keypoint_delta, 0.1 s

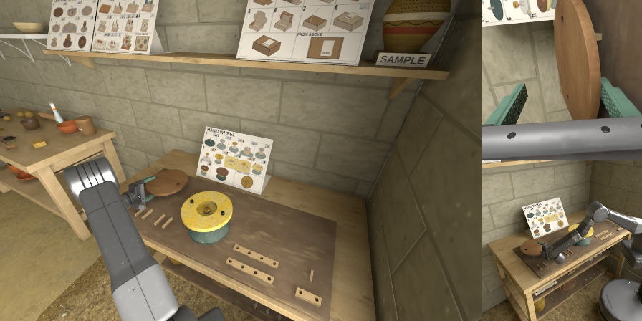R -449 660 795, 41 22 89, -9 98 -20, 89. Base. Camera 731, 0 53 85, 100 0 0

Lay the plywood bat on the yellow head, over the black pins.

R502500503499496501498505500 B500500500
